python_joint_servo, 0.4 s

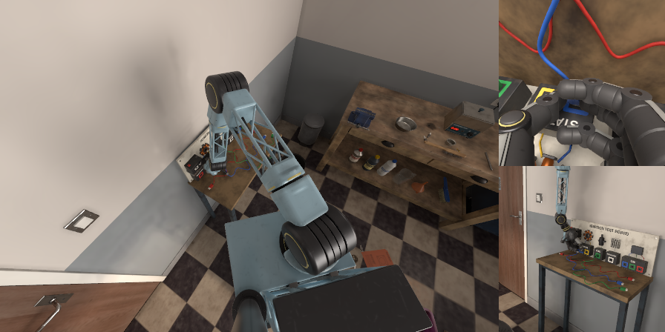R joints -16 72 10 105 14 -31 -132, 702 292 67, 50 19 -84, -64 74 -21, 17, tips 0 -33 180, 30 -17 149, 0 7 172, -30 -19 147. Torso joints 853. Base. Head -13 58. Camera 6 188 1139, 51 -11 -85, -22 -98 0
arm.servo_j([-0.286, 1.264, 0.175, 1.833, 0.250, -0.536, -2.297])
arm.gripper.move(0.017)
arm.move_thumb(0.000, -0.033, 0.180)
arm.move_index(0.030, -0.017, 0.149)
arm.move_middle(0.000, 0.007, 0.172)
arm.move_ring(-0.030, -0.019, 0.147)
torso.move(0.853)
base.move(0.000, 0.000, 0.000)
head.move(-0.222, 1.021)

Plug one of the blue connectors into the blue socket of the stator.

arm.servo_j([-0.286, 1.265, 0.177, 1.824, 0.249, -0.520, -2.298])
arm.gripper.move(0.036)
arm.move_thumb(0.000, -0.042, 0.179)
arm.move_index(0.030, -0.017, 0.151)
arm.move_middle(0.000, 0.015, 0.175)
arm.move_ring(-0.030, -0.021, 0.141)
